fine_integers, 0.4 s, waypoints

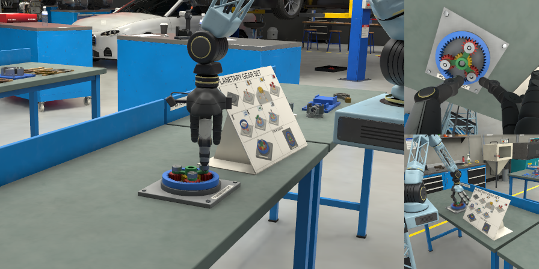R 493 293 954, 0 0 -100, 54 -84 0, 32, tips 0 -29 176, 30 124 158, 0 26 178, -30 120 161. Camera -345 1546 1351, 55 -81 -22, -82 -57 3
49331,29344,95422,-30088,-8916,-18,3208,0,-2920,17559,3034,12413,15754,0,2618,17795,-3034,11993,16119

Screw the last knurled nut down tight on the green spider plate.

49442,29186,95422,-24044,-20318,-103,1812,0,-2256,17555,3034,12602,15631,0,1778,17797,-3034,12469,15651
